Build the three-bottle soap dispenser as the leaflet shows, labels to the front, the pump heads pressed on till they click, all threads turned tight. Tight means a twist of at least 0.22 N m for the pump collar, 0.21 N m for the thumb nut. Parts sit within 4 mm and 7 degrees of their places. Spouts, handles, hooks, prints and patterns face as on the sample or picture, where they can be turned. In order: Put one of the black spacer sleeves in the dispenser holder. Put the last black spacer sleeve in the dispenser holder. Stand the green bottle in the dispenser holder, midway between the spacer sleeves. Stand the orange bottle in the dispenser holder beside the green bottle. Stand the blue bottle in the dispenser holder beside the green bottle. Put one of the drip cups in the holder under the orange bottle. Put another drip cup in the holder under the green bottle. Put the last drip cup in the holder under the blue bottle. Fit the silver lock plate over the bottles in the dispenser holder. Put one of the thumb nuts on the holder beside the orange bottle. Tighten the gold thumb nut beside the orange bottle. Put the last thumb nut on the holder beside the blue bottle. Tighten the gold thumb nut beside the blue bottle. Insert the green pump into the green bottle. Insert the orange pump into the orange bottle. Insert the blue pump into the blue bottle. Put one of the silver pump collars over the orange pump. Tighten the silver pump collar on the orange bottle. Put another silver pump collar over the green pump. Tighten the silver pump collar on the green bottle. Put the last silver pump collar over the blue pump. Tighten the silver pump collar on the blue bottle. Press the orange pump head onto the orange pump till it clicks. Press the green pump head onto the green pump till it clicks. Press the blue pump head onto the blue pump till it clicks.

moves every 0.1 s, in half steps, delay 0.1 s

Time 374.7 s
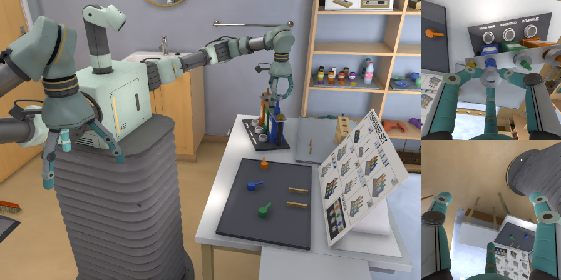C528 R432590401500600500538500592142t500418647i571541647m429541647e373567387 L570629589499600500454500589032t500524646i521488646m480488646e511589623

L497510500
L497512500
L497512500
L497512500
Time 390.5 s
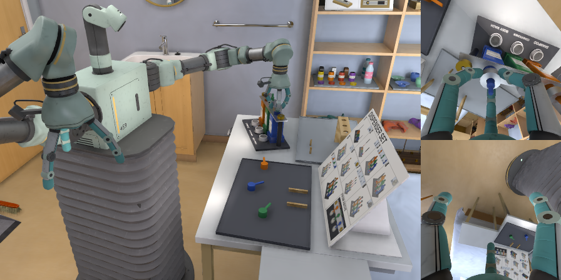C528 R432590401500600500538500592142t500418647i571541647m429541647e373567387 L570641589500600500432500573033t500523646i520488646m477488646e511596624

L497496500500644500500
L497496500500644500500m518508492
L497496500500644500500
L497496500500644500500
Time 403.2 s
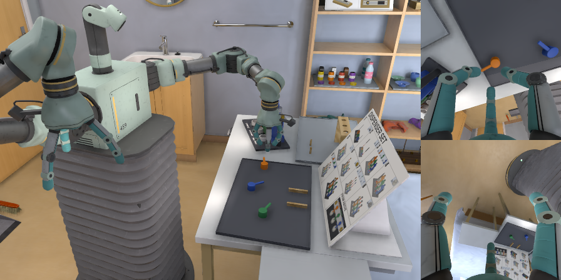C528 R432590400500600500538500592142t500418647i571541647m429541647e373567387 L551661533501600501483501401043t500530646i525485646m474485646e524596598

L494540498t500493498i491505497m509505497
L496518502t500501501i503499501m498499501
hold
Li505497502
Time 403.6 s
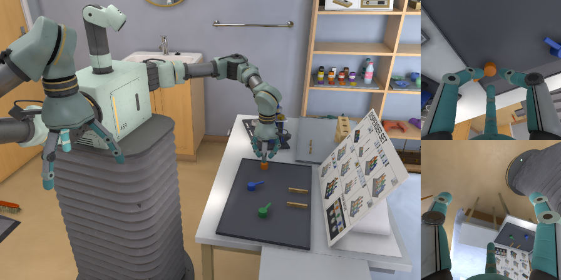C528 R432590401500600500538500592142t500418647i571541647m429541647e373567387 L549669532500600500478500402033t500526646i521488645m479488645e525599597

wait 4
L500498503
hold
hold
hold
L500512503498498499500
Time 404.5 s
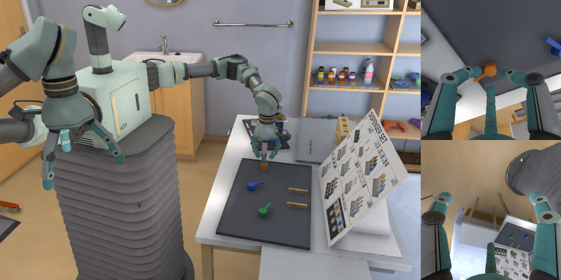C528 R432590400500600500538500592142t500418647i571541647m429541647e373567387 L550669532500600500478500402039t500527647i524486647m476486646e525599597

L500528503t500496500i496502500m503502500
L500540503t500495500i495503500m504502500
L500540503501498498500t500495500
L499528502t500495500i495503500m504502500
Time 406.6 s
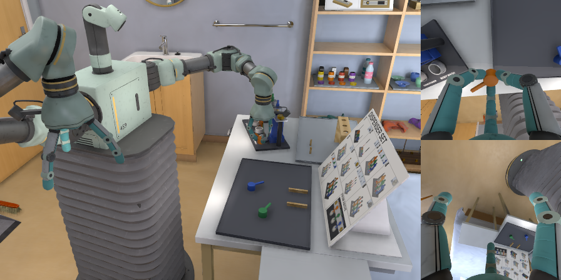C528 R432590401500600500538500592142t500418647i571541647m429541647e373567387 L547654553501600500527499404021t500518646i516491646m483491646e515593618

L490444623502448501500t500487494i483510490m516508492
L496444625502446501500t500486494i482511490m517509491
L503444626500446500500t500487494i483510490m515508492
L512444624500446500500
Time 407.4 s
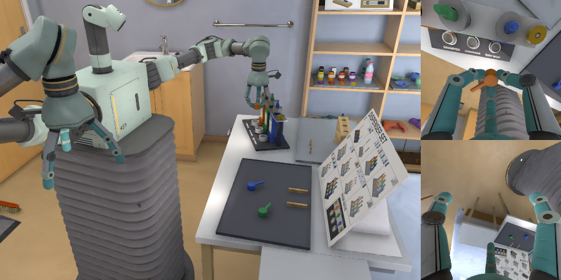C528 R432590401500600500538500592142t500418647i571541647m429541647e373567387 L550635594500600500579500438021t500518646i516491646m483490646e496589639

L548446615501452498500t500484492i480512487m519510489
L553448614501456498500t500483491i478513485m521512487
L554454613501452498500t500482491i476514485m522512487
L554466610503444500500i477514485
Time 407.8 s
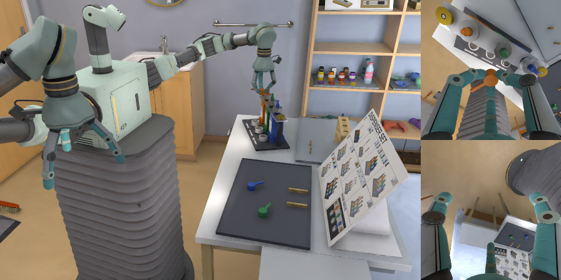C528 R432590401500600500538500592142t500418647i571541647m429541647e373567387 L558626613500600499593500463021t500518646i516491646m483490646e496586639

L544482593503442500500
L529498563503448500500
L514508532503464500500
L503508512501480498500t500484492i480512487m519511489
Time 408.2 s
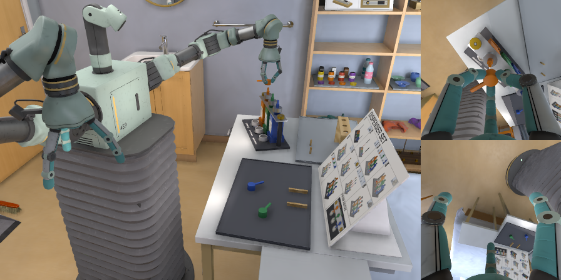C528 R432590401500600500538500592142t500418647i571541647m429541647e373567387 L565624628500600500600500494021t500518646i516491646m483490646e498585637

L499502502501492498500t500488494i483510491m515509492
hold
hold
Lt500487494m515508492
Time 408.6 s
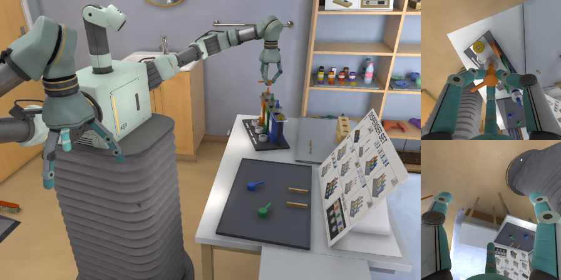C528 R432590401500600500538500592142t500418647i571541647m429541647e373567387 L566625629500600501600500499021t500518646i516491646m483491646e498585637

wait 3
L496496499
hold
hold
L497496498
hold
hold
L497498500
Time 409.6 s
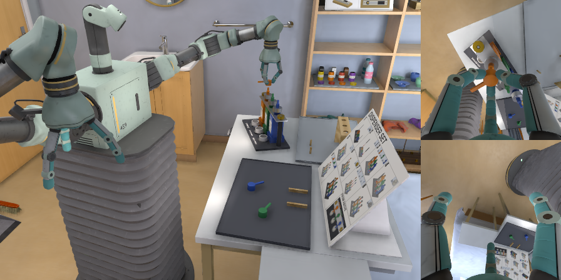C528 R432590401500600500538500592142t500418647i571541647m429541647e373567387 L566625628500600501600500499021t500518646i516491647m483490646e498585637

L497502500
L499506502
L499510502499500502500
L499512502
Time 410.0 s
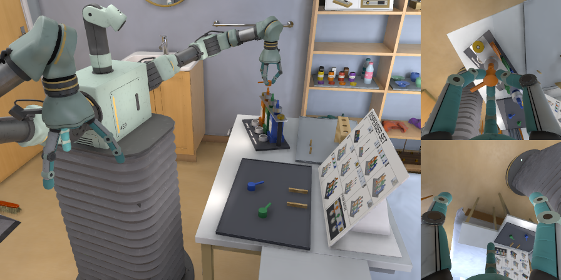C528 R432590401500600500538500592142t500418647i571541647m429541647e373567387 L566626629500600500600500499021t500518646i516491647m483490646e498586637

L498512499
L498512499
L497512500
L497508500
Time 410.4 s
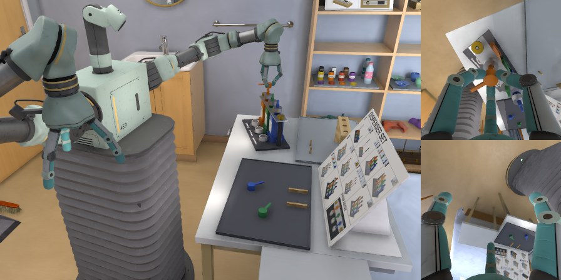C528 R432590401500600500538500592142t500418647i571541647m429541647e373567387 L566629629499600500600501499021t500518646i516491646m483490646e498587637

L497504500
L497496500t500485493i481512488m518510490
hold
hold
hold
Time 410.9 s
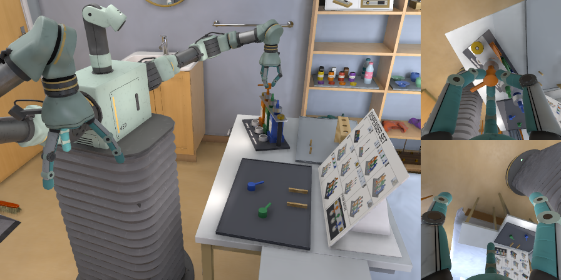C528 R432590401500600500538500592142t500418647i571541647m429541647e373567387 L566629629499600500600501499021t500518646i516491646m483490646e498587637

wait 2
L498498499t500482491i477513485m521512487
L498502499t500481490i475514484m523513486
L497506500t500480490i475515483m523513485
L497512500t500479489i473516482m525514484
L497516500t500477487i470518478m528516481
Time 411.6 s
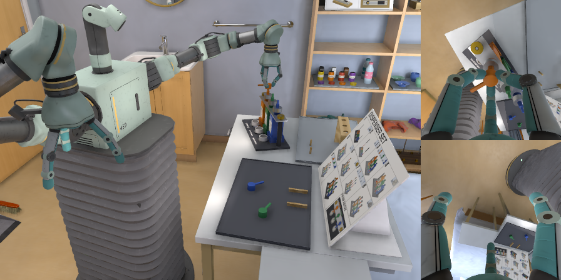C528 R432590401500600500538500592142t500418647i571541647m429541647e373567387 L566630629500600500600500499021t500518646i516491646m483491645e498587637

L497518500t500474484i467519474m531518477
L497520500t500473483i466520472m532518476
L497522500t500473484
L499526502t500474484i466520473
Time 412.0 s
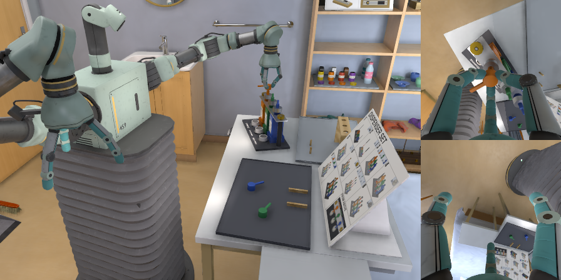C528 R432590401500600500538500592142t500418647i571541647m429541647e374567387 L566631628500600500600500499020t500517645i516491646m484490645e498588638

L499526502
L496526502
L498530503
L498530503
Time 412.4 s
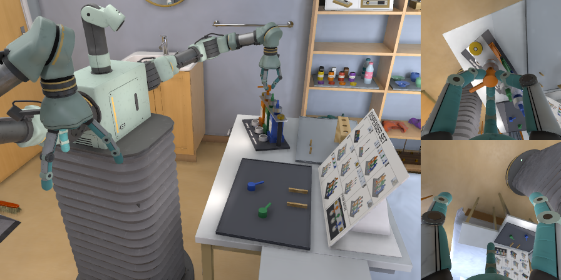C528 R431590400500600500538500592142t500418647i571541647m429541647e374567387 L566632628501600500600499499020t500517645i516491646m484491645e498589638

L502502504500500500500
L499500504
L499502504499500502500
L498504503
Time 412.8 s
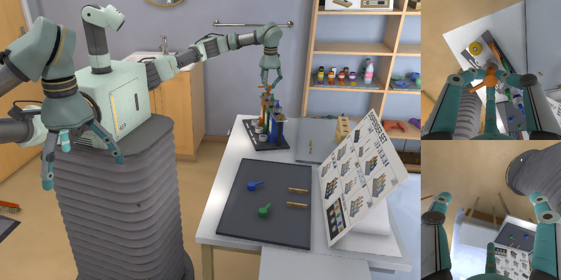C528 R432590401500600500538500592142t500418647i571541647m429541647e374567387 L566632628501600500600499499020t500517645i516491646m484490645e498588638

hold
hold
hold
L498498503
L496494502502500501500
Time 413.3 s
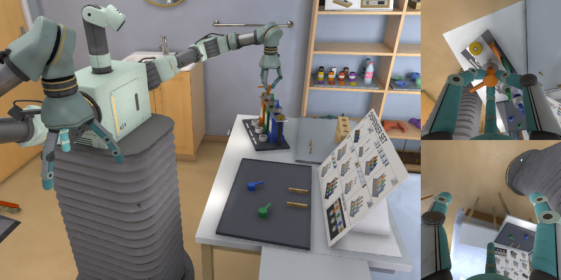C528 R432590401500600500538500592142t500418647i571541647m429541647e374567387 L566631628500600500600500499020t500517645i516491646m484490645e498588638

L496492502
Lt500476486i468518476m529517478
Lt500481491i475514484m523513486
Lt500480490i473515482m525514484
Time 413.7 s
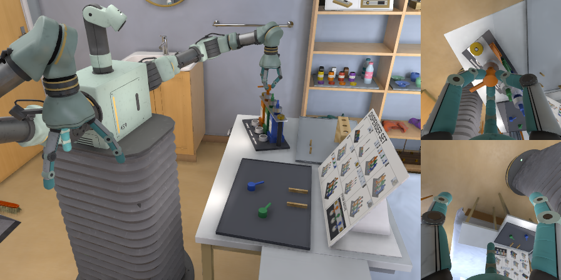C528 R432590401500600500538500592142t500418647i571541647m429541647e373567387 L566631629499600501600501499021t500518646i516491646m484491645e498588638

L498494499t500477487i470517478m528516480
Lt500474485i467519475m531518477
Lt500473483i466519473m532518475
Lt500486493i481511489m518510490
Lt500501500i500500501m500500501
Lt500502500i501499500m499499500
Lt500503500i502499500m498499500
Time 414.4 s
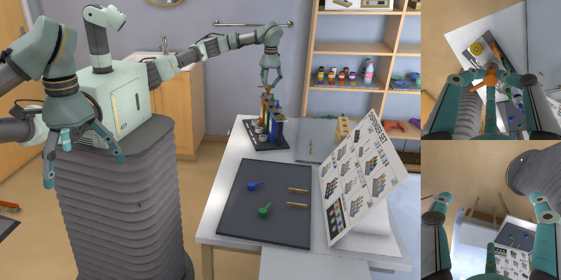C528 R432590401500600500538500592142t500418647i571541647m429541647e373567387 L566631629500600501600500499024t500520646i518490647m482490646e498588638

L497496500500498500500t500503500i503499499m497499499
Lt500503500i503499499m497499499
L497488500
L497472500500502500500t500502500i502498500m499499500
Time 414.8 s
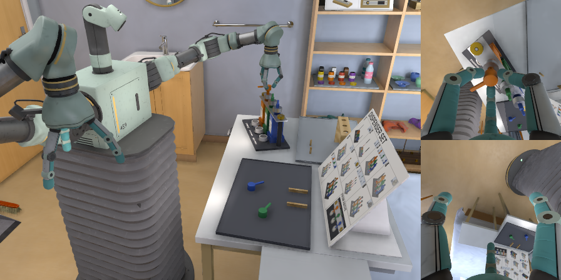C528 R432590401500600500538500592142t500418647i571541647m429541647e373567387 L566631629500600501600500500030t500523646i520489646m479488645e498588638

L494452484500520500500t500502500m499499501
L490438459500548500500i501498500
L485444425500568500500t500504500i503498500m497498501
L479466396500572500500t500503501
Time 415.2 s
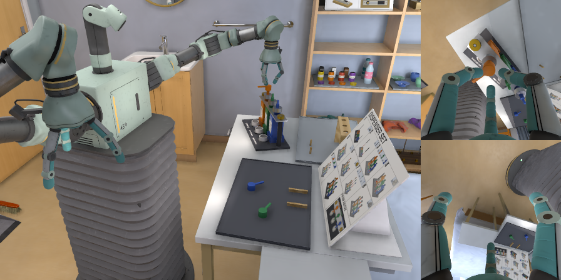C528 R432590401500600500538500592142t500418647i571541647m429541647e373567387 L565622623500600501598500479035t500525646i522487646m478487646e499583636

L475494377499564502500
L474516368499554502500
L475528367499548502500
L474536368498544499500
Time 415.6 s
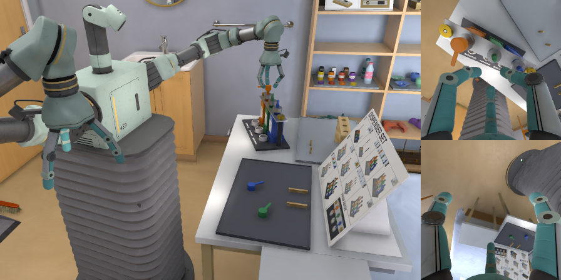C528 R432590401500600500538500592142t500418647i571541647m429541647e373567387 L562623602500600501585501447039t500528647i524486646m476486646e502583633

L473538370497544500500
L473540370497546500500
L473540370499548502500
L476542369499550502500
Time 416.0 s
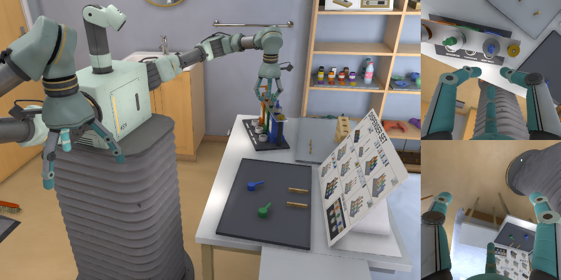C528 R432590401500600500538500592142t500418647i571541647m429541647e373567387 L558630580500600501568501426039t500528647i524486646m476486646e508586627

L474542371500550500500
L474542371498550499500
L474542371497550500500
L474542371497550500500
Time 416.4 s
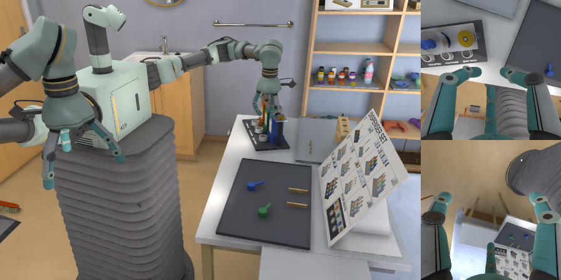C528 R432590401500600500538500592142t500418647i571541647m429541647e373567387 L554638558500600501543501410039t500528647i524486646m476486646e516588616

L476540372497550500500
L474540371498550499500
L476540372498550499500
L474542371500550500500
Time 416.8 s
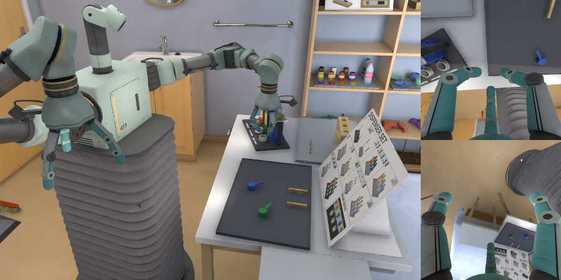C528 R432590401500600500538500592142t500418647i571541647m429541647e373567387 L550645536500600501515501401039t500528647i524486646m476486646e523591600

L476542372500550500500
L476542372499550502500
L476542372497550500500
L475542374497550500500
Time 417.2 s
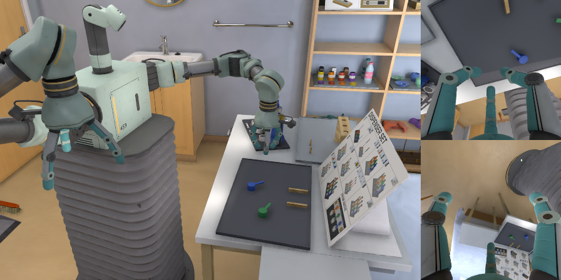C528 R432590400500600500538500592142t500418647i571541647m429541647e373567387 L547653514499600501486501401039t500528647i524486646m476486646e528593581

L475542374498550499500
L475540374498550499500
L476540372498552499500
L476542372498552499500e480530370
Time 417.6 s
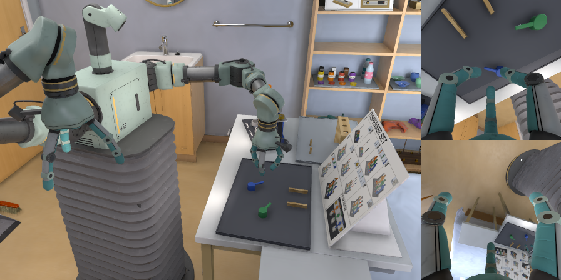C528 R432590400500600500538500592142t500418647i571541647m429541647e373567387 L543660492499600501457500409039t500528647i524486646m476486646e528597560

L475542374498550499500
L475540377498548499500
L478534390498544499500
L483526414498534499500
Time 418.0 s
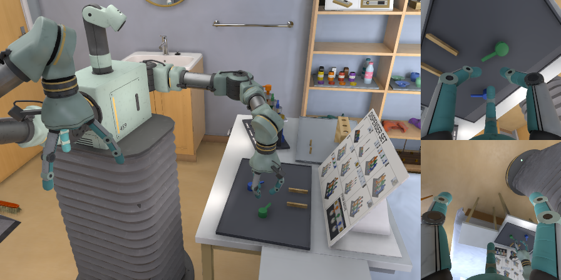C528 R432590400500600500538500592142t500418647i571541647m429541647e373567387 L539667470499600501433500425039t500528647i524486646m476486646e523601538

L487516446498522499500
L493508475
hold
hold
